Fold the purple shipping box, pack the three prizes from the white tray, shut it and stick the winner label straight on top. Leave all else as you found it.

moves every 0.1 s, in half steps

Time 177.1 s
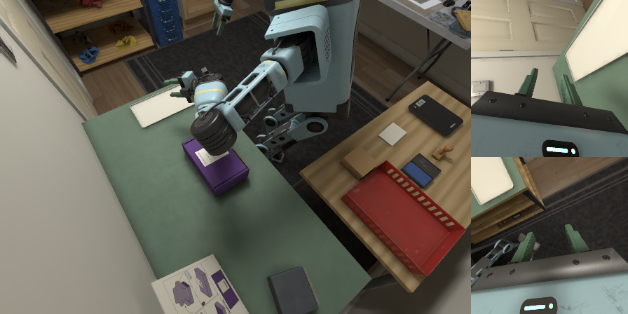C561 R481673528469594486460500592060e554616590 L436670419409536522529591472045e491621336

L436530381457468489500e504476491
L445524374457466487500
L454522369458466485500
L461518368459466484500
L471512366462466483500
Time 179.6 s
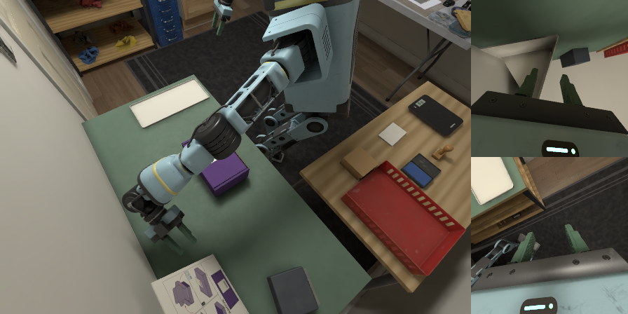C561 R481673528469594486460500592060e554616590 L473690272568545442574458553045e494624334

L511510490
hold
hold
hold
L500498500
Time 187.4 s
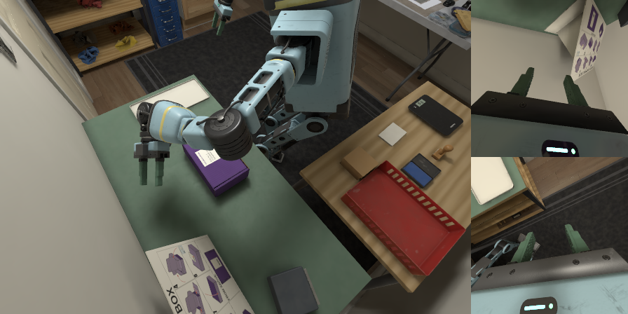C561 R481673528469594486460500592060e554616589 L442664315503543410584450478060e500610327

hold
hold
hold
hold
hold
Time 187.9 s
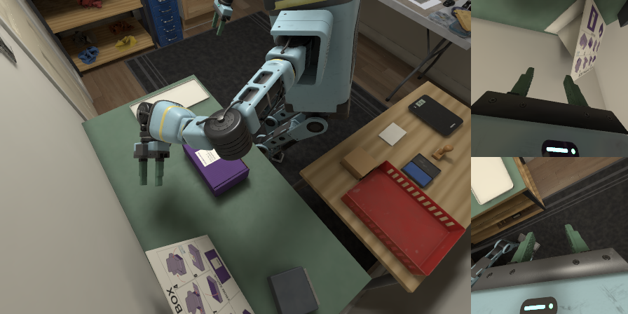C561 R481673528469594486460500592060e554616589 L442664315503543410584450478060e500610327

hold
hold
hold
hold
hold
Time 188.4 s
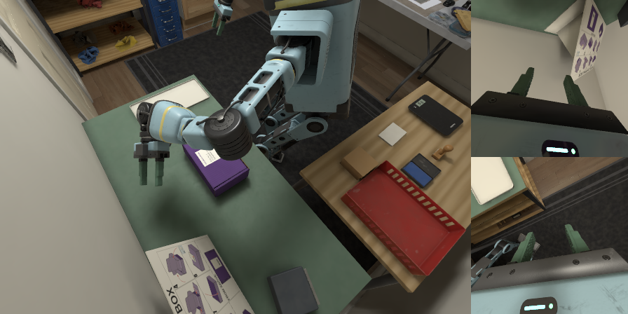C561 R481673528469594486460500592060e554616589 L442664315503543410584450478060e500610327

done
